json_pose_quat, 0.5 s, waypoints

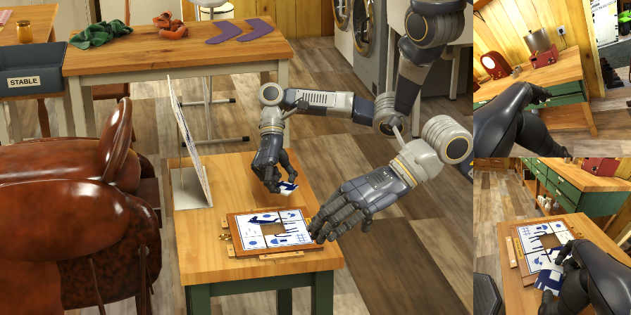R 383 -350 52, -25 37 -90, 83 56 0, 29, tips 16 17 107, 16 78 108, 7 45 63, -10 42 56, -22 41 51. L 511 149 235, 30 -26 -92, -95 -13 -28, 96, tips 15 12 123, 21 -106 124, 4 -106 125, -13 -107 122, -28 -104 102. Base. Camera 1104 1203 931, -33 -85 -42, -93 38 -4
{"right": {"position": [0.383, -0.350, 0.052], "rotation": [0.202, -0.458, -0.860, -0.105], "gripper": 0.029, "thumb": [0.016, 0.017, 0.107], "index": [0.016, 0.078, 0.108], "middle": [0.007, 0.045, 0.063], "ring": [-0.010, 0.042, 0.056], "little": [-0.022, 0.041, 0.051]}, "left": {"position": [0.511, 0.149, 0.235], "rotation": [0.007, -0.723, 0.660, -0.203], "gripper": 0.096, "thumb": [0.015, 0.012, 0.123], "index": [0.021, -0.106, 0.124], "middle": [0.004, -0.106, 0.125], "ring": [-0.013, -0.107, 0.122], "little": [-0.028, -0.104, 0.102]}, "base": [0.000, 0.000, 0.000]}

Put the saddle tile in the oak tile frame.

{"right": {"position": [0.418, -0.311, 0.052], "rotation": [0.178, -0.613, -0.757, -0.140], "gripper": 0.014, "thumb": [0.016, 0.024, 0.105], "index": [0.017, 0.070, 0.106], "middle": [0.007, 0.044, 0.064], "little": [-0.022, 0.042, 0.051]}, "left": {"rotation": [0.006, -0.723, 0.660, -0.203]}}
